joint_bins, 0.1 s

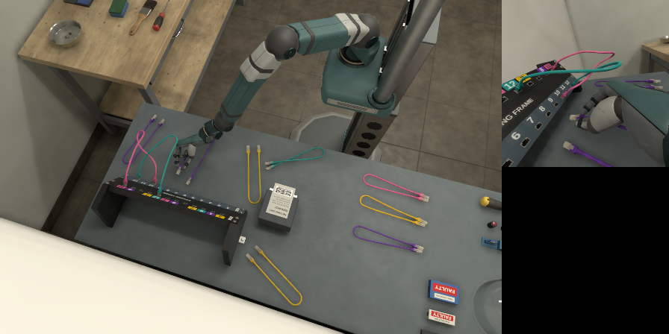R joints -45 63 84 -31 67, 574 559 902, 6 83 -55, 100 -5 2, 0, tips 14 37 125, 16 59 126, 6 45 63. Torso joints 670. Base. Camera 117 934 2090, 16 -35 -93, -95 -30 -5

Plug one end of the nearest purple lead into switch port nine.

128 131 114 142 123 0 128 129 127 128 127 127 128 128 128 128 128 128 128
